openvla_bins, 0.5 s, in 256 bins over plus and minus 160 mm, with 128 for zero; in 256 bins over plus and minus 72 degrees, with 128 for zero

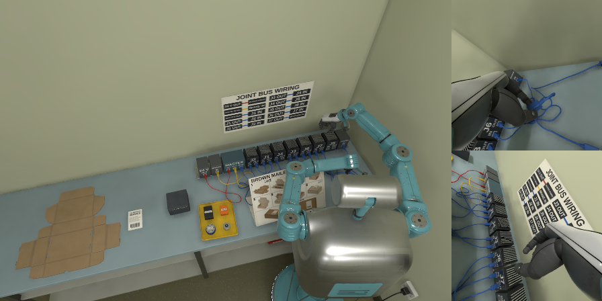R 555 -116 1562, 10 57 81, -80 -43 40, 14, tips 15 26 124, 15 67 125, 7 44 74. L 680 109 1573, 5 63 78, -48 70 -54, 3, tips 15 -33 124, 16 -56 125, 7 -45 63. Base. Camera 1492, -5 -63 -78

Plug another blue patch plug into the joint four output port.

126 123 114 138 112 123 39 128 128 128 128 128 128 128 128 128 105 105 117 138 142 132 0 128 128 128 128 128 128 128 128 128 128 128 128
